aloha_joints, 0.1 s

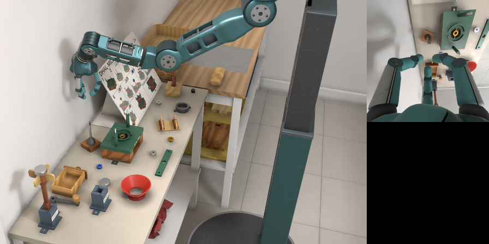R joints -15 51 55 -29 -79 -133, 668 102 260, -1 1 -100, -83 55 1, 24, tips 0 -20 153, 17 10 152, -17 10 152. Torso joints 806. Base. Camera -31 1494 1229, 18 -79 -58, -97 -25 4
[-0.258, 0.890, 0.960, -0.505, -1.375, -2.319, 0.16, 0.000, -0.020, 0.153, 0.017, 0.010, 0.152, -0.017, 0.010, 0.152, 0.806, 0.000, 0.000, 0.000]

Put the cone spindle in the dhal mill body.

[-0.260, 0.882, 0.947, -0.515, -1.353, -2.307, 0.16, 0.000, -0.020, 0.152, 0.018, 0.010, 0.153, -0.018, 0.010, 0.153, 0.806, 0.000, 0.000, 0.000]
